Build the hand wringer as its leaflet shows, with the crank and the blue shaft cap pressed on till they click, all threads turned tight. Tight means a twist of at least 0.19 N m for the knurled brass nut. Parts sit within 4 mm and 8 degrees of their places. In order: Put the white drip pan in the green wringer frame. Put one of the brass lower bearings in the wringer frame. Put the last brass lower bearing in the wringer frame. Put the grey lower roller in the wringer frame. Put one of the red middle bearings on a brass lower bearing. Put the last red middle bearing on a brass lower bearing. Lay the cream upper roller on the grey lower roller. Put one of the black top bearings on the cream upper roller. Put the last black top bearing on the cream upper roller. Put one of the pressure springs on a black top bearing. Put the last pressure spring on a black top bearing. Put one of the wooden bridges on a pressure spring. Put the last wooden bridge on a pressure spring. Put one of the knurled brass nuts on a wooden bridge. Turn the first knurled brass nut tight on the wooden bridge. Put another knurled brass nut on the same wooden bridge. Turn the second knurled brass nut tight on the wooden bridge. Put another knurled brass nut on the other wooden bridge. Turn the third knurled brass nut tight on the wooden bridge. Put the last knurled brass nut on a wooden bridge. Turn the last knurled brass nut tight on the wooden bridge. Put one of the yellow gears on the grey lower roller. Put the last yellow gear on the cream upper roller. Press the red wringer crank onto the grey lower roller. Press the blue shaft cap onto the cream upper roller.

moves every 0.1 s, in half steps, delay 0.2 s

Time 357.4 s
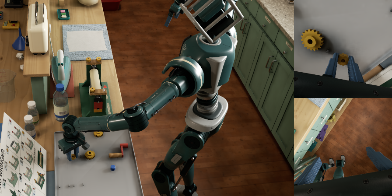C541 R564777740477597513549500587110e642744762 L452852545500600500425500434024e519766528

L530422578498478499500
L534424586498476499500
L533426588500474500500
L533426588500474500500
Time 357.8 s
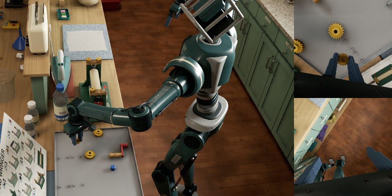C541 R564777740477597513549500587110e642744762 L457835558500600500434500425024e523763525

L533426590501474498500
Re500502500 L533428590501474498500e469498523
L533428590500474500500e462494529
L533428590500474500500
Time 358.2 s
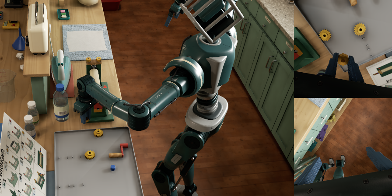C541 R564777740477597513549500587110e642744762 L464819577499600500449499414024e521762527

L536442593501474498500
L534456596500476500500
L534480598500476500500
L533504594500476500500e453500556
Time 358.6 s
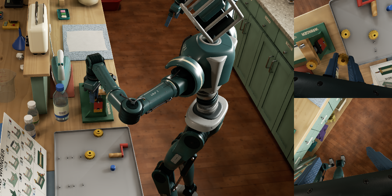C541 R564777740477597513549500587110e642744762 L471804597500600500467499406024e512762534

L526514572500482500500
L516512546502490501500
L507508522503494499500
hold
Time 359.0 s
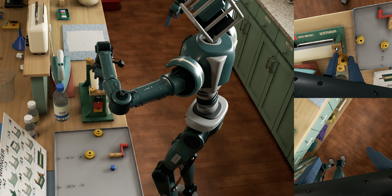C541 R564777741477597513549500587110e642744762 L478803616499600498482498402024e502762547

L500500500
hold
hold
L503504499500502500500
L503506499
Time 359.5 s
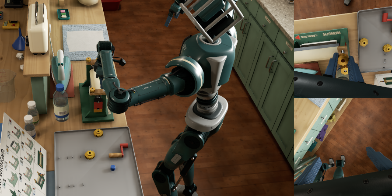C541 R564777740477597513549500587110e642744762 L479804619500600500485500401024e501762548

L502510501
L502512501499500502500
L500512500
L500512500
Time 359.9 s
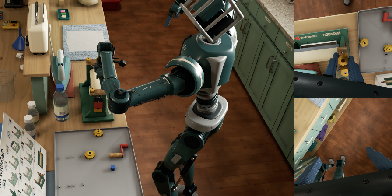C541 R564777740477597513549500587110e642744762 L480805619500600500484500401024e501762548

L500512500
L500512500
L500512500
L500510500
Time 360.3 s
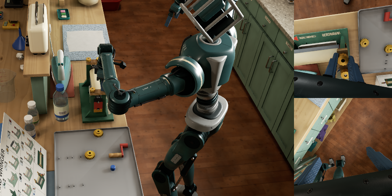C541 R564777740477597513549500587110e642744762 L480808619499600499484499401024e501763548

L500510500
L500510500
L500500500
hold
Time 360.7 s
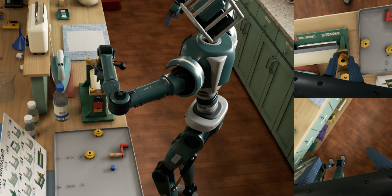C541 R564777740477597513549500587110e642744762 L480809619499600499484499401024e501764547

hold
hold
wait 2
L500500500500512500500
L502502501500546500500
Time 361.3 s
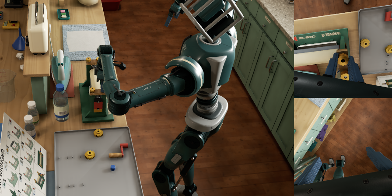C541 R564777740477597513549500587110e642744762 L480809619499600499484499401024e501764547

L502502501498578499500
L500504500499592497500
L500504500498596499500
L500504500498596499500
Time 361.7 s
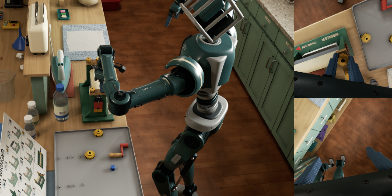C541 R564777740477597513549500587110e642744762 L480809619499600500455499411024e501764547

L500504500496594499500
L500502500496594499500
L500502500498594499500
L500502500498594499500
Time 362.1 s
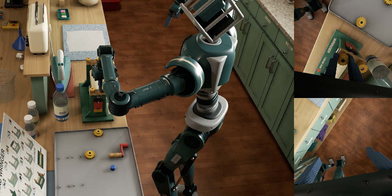C541 R564777740477597513549500587110e642744762 L480809619499600500408500462024e501765547

L500504500498596499500
L500504500498596499500
L500502500498594499500
L500502500498594499500
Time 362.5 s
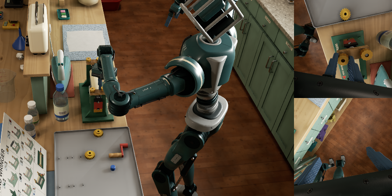C541 R564777740477597513549500587110e642744762 L480809619500600500405500531024e501765547

L500504500498594499500
L500502500498594499500
L500502500498594499500
L500502500498594499500
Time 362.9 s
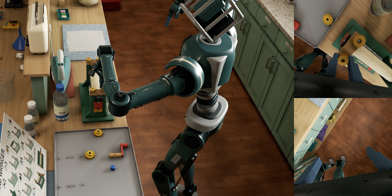C541 R564777740477597513549500587110e642744762 L480809619500600500448500585024e501766547

L500504500497594501500
L500504500496594501500
L500504500496594499500
L500502500496596499500
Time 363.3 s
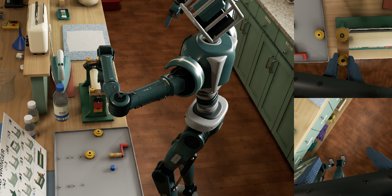C541 R564777740477597513549500587110e642744762 L480809619499600501515500599024e502766547

L500502500498596499500
L500502500498582499500
L500502500498546499500
L500502500497516501500
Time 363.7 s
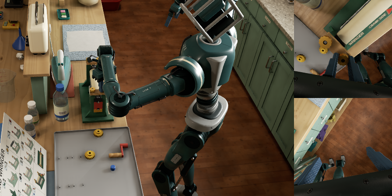C541 R564777740477597513549500587110e642744762 L480809619500600500576500565024e502766547

hold
hold
L500502500500450500510
L500502500500400500507
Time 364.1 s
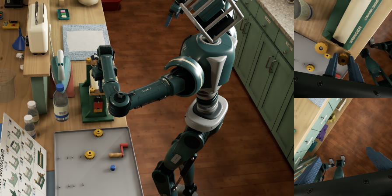C541 R564777740477597513549500587110e642744762 L480809619500600500588500547024e501766547

L499502502501382503500
L499500502501382503500
L500498500502382501500e500496500
L498498499502380501500
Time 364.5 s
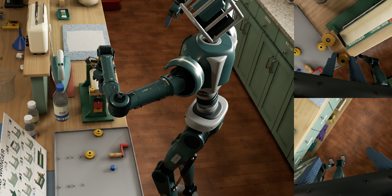C541 R564777740477597513549500587110e642744762 L480810619499600500548501588031e501767548

L498500499502382501500
L500500500502382501500
L500500500502382501500
L500500500502382501500e501498498
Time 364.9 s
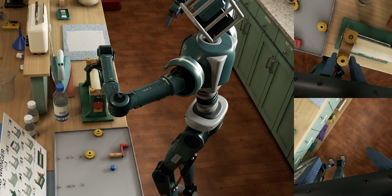C541 R564777740477597513549500587110e643743762 L480810619499600499463500593031e501767548

L500500500502382501500
L500498500502382501500
L500500500502382501500
L500500500502382501500
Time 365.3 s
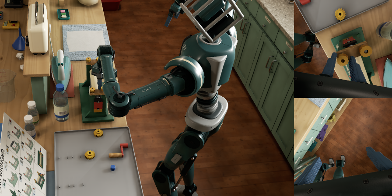C541 R564777740477597513549500587110e643743762 L479810619500600500405500530031e501767548

L500500500502382501500e500496500
L500500500502382501500
L500498500502382501500
L500498500502382501500
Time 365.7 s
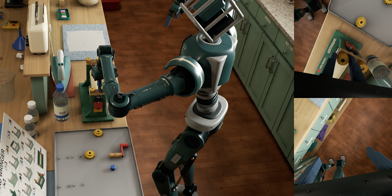C541 R564777740477597513549500587110e643743762 L479809619500600500416500445031e501767548

L500500500500382500500
L500502500500382500500
L500500500502382501500e500498500
L500500500502382501500
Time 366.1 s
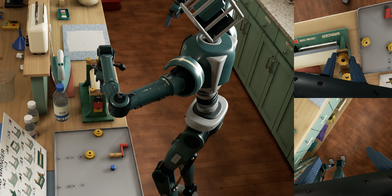C541 R564777740477597513549500587110e643743762 L479809619500600500489500401031e501767548

L500500500502382501500
L500500500502382501500
L500500500502382501500e500496500
L500500500500398500487
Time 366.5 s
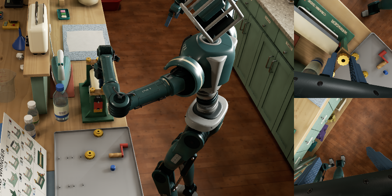C541 R564777740477597513549500587110e643744762 L479809619500600500570500428031e501768548

L500500500500480500500
L499500502500568500500
L499500502498610499500
L499500502498618499500
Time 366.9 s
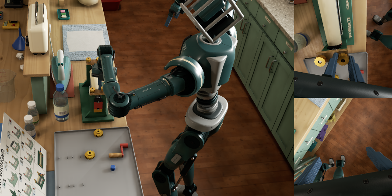C541 R564777740477597513549500587110e642743762 L480809619499600500598500479025e501767548

L499500502498618499500
L499500502498618499490
L499500502498618499500e500496500
L499500502498618499500
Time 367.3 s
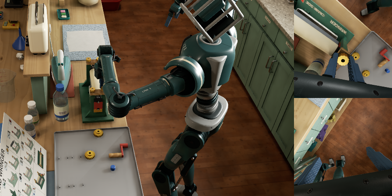C541 R564777740477597513549500587110e642743762 L480809619499600500549500413024e501768548

L499500502498618499500
L500500500496618499500
L500500500496618499500
L499500502497620501500
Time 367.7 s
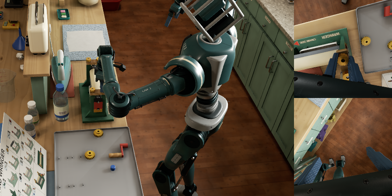C541 R564777740477597513549500587110e643743762 L480809619500600500464500407024e502767548

L499500502497618501500e498492499
L499500502497618501500
L499500502498618499500
L499500502498620499500
